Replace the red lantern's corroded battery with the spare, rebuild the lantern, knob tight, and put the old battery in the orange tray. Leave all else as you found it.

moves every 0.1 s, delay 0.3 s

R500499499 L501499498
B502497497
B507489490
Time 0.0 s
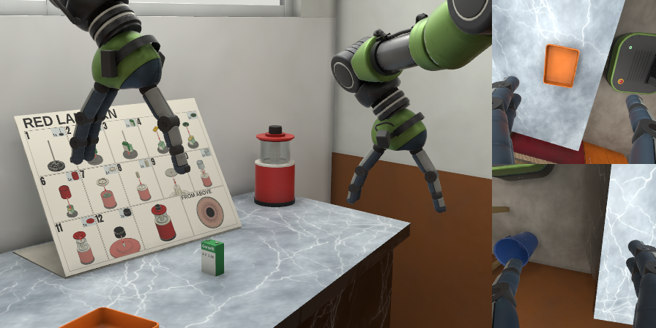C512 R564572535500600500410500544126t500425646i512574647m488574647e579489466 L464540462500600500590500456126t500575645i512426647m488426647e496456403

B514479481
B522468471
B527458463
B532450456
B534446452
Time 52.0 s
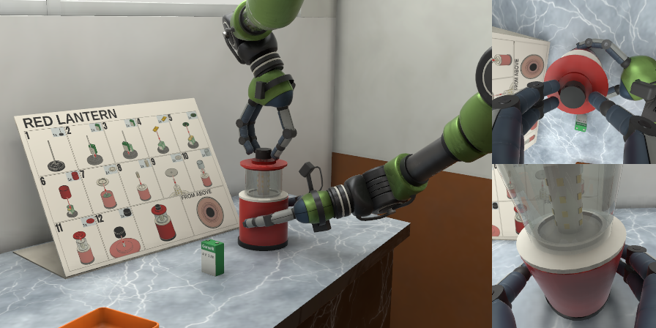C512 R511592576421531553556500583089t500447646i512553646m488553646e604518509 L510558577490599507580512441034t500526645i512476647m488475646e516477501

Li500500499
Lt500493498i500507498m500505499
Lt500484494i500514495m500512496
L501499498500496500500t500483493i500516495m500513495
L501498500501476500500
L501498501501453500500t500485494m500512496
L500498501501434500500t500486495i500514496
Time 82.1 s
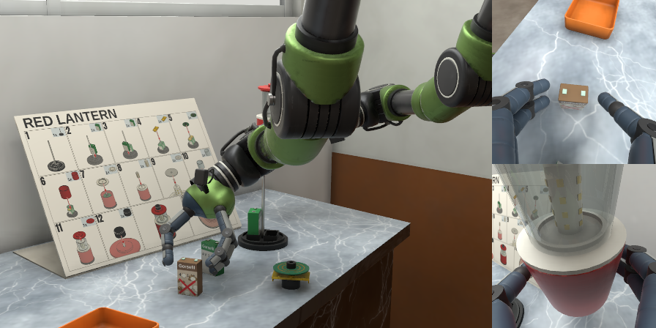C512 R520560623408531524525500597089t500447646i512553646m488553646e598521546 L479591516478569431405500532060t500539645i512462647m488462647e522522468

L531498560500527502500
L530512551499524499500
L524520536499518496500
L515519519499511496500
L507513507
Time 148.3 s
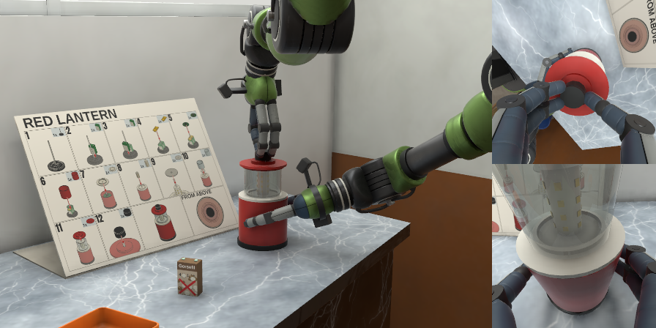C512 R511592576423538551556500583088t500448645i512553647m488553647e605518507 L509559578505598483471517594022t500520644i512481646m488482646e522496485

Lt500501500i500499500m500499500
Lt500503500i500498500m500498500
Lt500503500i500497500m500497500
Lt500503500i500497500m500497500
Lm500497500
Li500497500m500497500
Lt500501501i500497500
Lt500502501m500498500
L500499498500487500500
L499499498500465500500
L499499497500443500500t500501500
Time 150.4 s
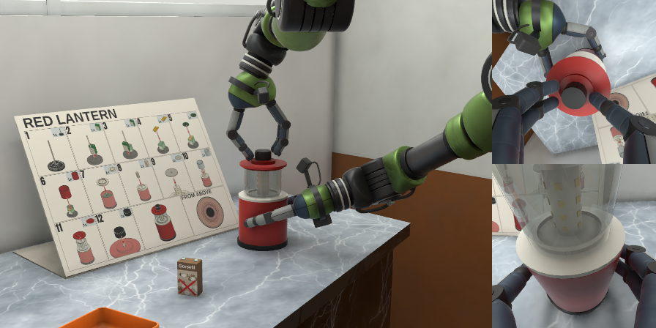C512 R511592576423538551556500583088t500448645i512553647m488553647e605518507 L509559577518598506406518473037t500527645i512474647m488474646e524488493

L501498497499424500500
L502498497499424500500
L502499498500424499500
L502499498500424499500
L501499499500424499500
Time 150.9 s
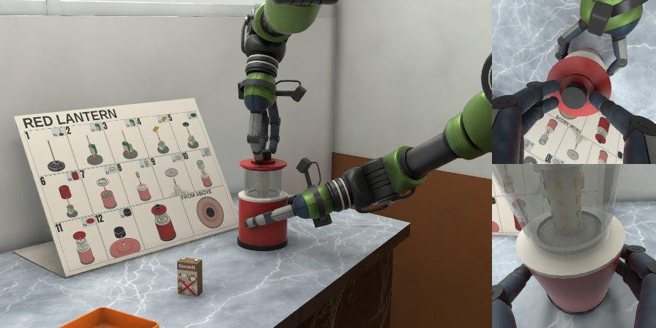C512 R511592576423538551556500583088t500448645i512553647m488553647e605518507 L509559577503598518478518404037t500527645i512474647m488474646e521479501

L501499499500424499500
L501499499500424499500
L501499500500424499500
L501499500500424499500
L501499500501424499500
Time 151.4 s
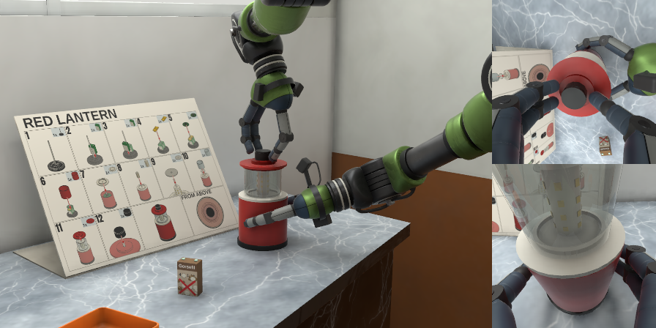C512 R511592576423538551556500583088t500448645i512553647m488553647e605518507 L509559577486598512573518435037t500527645i512474647m488474646e518481499

L500499500501424499500
L500499500501424499500
L499499500501424499500
L499499500501425500500
L499499500501425500500
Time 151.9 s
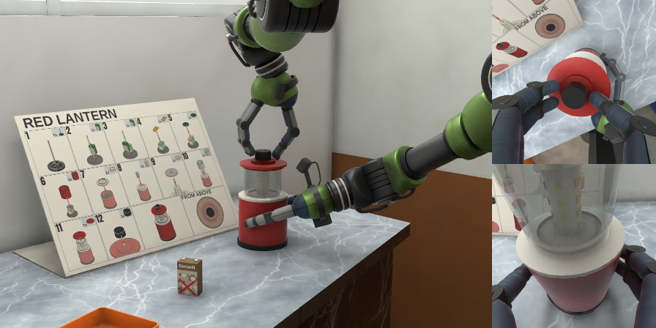C512 R511592576423538551556500583088t500448645i512553647m488553647e605518507 L509559577483598494593518533037t500527645i512474647m488474646e518490490

L500499501501437500500
L500499501502459500500
hold
hold
hold
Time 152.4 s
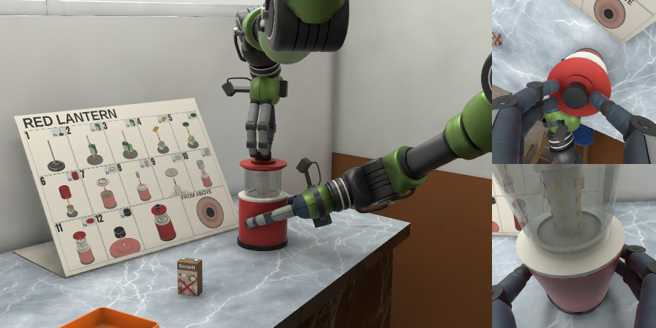C512 R511592576423538551556500583088t500448645i512553647m488553647e605518507 L509559577495598482527518594037t500527645i512474647m488474646e521496485

hold
Lt500496500i500504500m500504500
Lt500495500i500505500
Lt500495500i500505500m500504500
Lt500495500i500505500m500504500
Lt500500501i500504500m500504500
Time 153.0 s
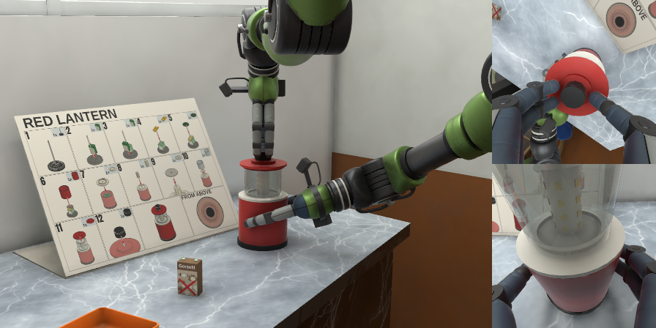C512 R511592576423538551556500583088t500448645i512553647m488553647e605518507 L509559578500599483502517599035t500527645i512475647m488475646e521496484

Lt500490496i500508497m500507498
Lt500480491i500515494m500514495
Lt500476489i500517493m500516494
L500499499500504500500t500479491i500515494m500515495
L501500498500524500500i500516494
L501500498500546500500m500516494
L502500497500564500500m500515495
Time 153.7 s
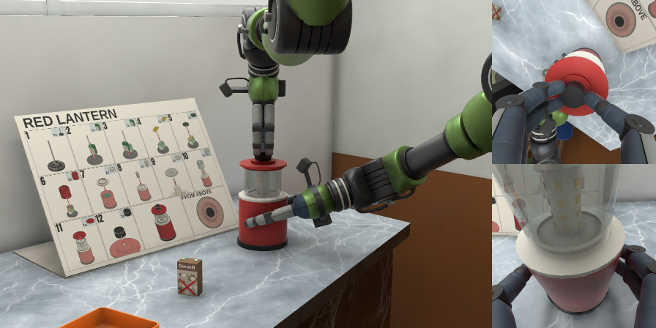C512 R511592576423538551556500583088t500448645i512553647m488553647e605518507 L509559578500599483503517599023t500520644i512481646m488481646e521496484

L502500497500573500500
L501500497500576500500
L501500497500577499500
L500500497500577499500
L500500496500577499500
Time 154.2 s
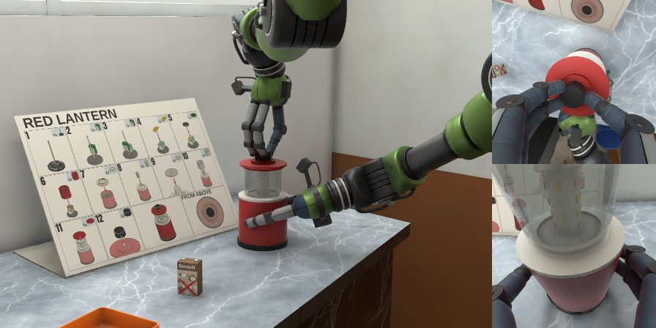C512 R511592576423538551556500583088t500448645i512553647m488553647e605518507 L509559577489598485557518580022t500520644i512481646m488481646e520494486

L499500497500576499500
L499500497499576499500
L498500497499576499500
L498500497499577499500
L498500497499577500500
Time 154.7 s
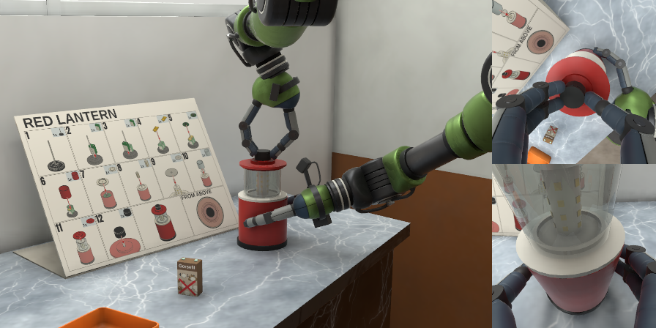C512 R511592576423538551556500583088t500448645i512553647m488553647e605518507 L509559577482598505596519478022t500520644i512481646m488481646e518487493

L498500497499577500500
L498500497499576501500
L498500498499576501500
L498500499499576501500
L498500499499577501500
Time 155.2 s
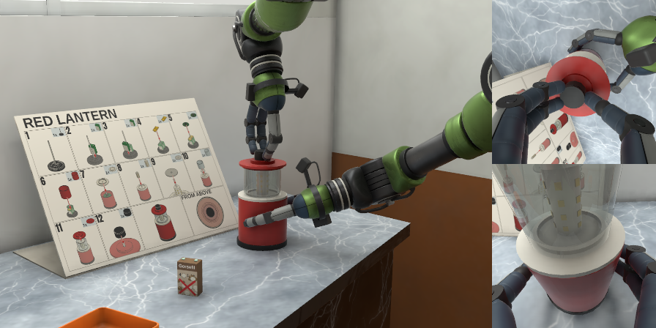C512 R511592576423538551556501583088t500448645i512553647m488553647e605518507 L509559577495598518527519406022t500520644i512481646m488481646e519479500

L498500500499577501500
L499500500500577501500
L499500500500577502500
L500500500501577502500
L500500501501577502500
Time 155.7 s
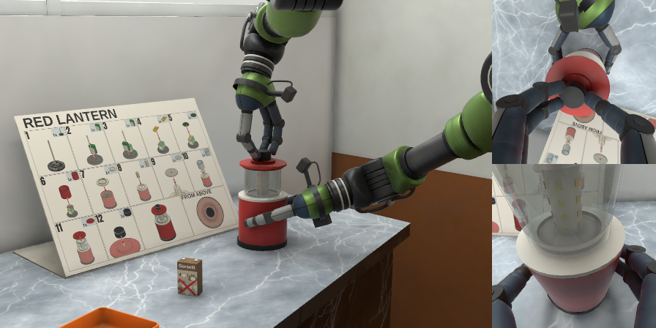C512 R511592576423538551556501583088t500448645i512553647m488553647e605518507 L508559577514598513431519430022t500520644i512481646m488481646e522482499

L501500501501577501500
L501500501501577501500
L501500500501577501500
L501500500501576501500
L501500500501572501500
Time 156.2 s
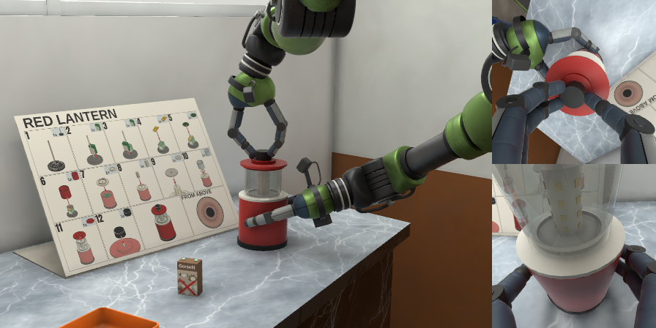C512 R511592576423538551556501583088t500448645i512553647m488553647e605518507 L509559577518598495405519527022t500520644i512481646m488481646e524491491

L501500500502553501500
L500500500502530500500
hold
hold
hold
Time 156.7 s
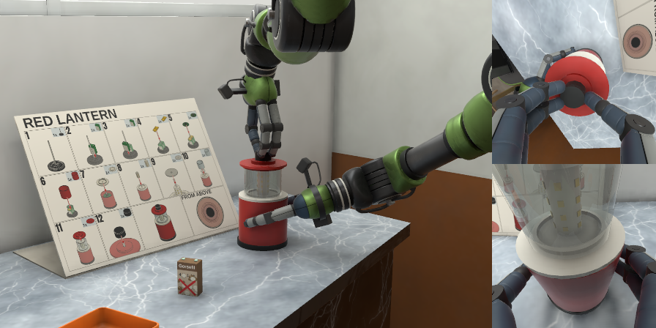C512 R511592576423538551556500583088t500448645i512553647m488553647e605518507 L509559578506598483466518592022t500520644i512481646m488481646e523496485

hold
Lt500490497i500508498m500508498
Lt500501500i500501500m500501500
Lt500501500i500499500m500499500
Lt500502500i500497500m500497500
Lt500503500i500496500m500496500
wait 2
Lt500501500i500498500m500498500
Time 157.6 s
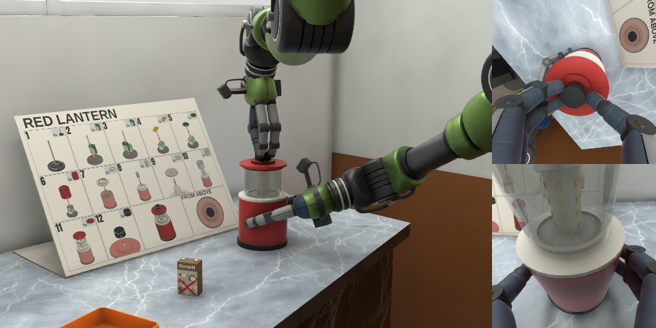C512 R511592576423538552556500583088t500448645i512553647m488553647e605518507 L509559578505598484471517594026t500523645i512479646m488480646e522496485

L500499498500488500500t500502500i500498500m500498500
L499499498500467500500i500498500m500498500
L499499497500447500500
L498499498500435500500
L499499498500430501500m500499500
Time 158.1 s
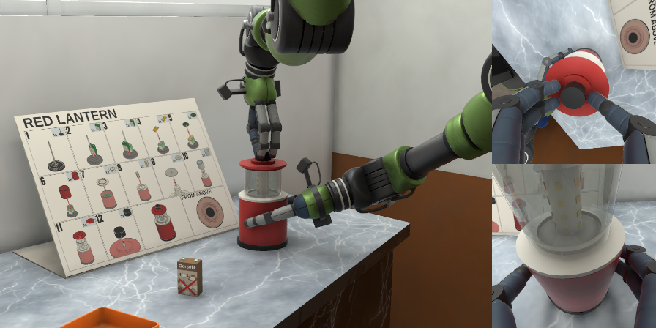C512 R511592576423538551556500583088t500448645i512553647m488553647e605518507 L509559578506598484466517592035t500526645i512475647m488475646e522496485

L499499498500429501500
L499499498500428501500
L499499497500428501500
L499499497500428501500t500501501
L500498497500429501500
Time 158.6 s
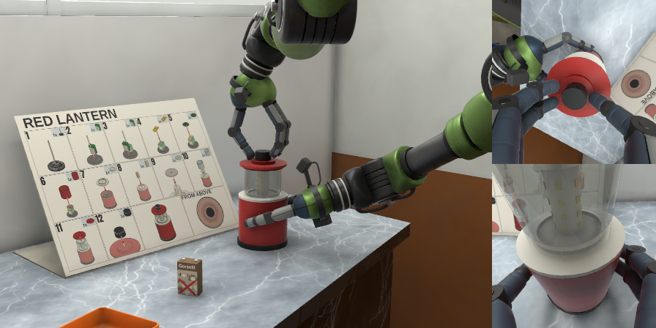C512 R511592576423538551556500583088t500448645i512553647m488553647e605518507 L509559577517598493410518539036t500527645i512474647m488474646e524493488

L500498497500429500500
L501498497499429500500
L501499497499428500500
L501499497499428500500
L501499497499440500500
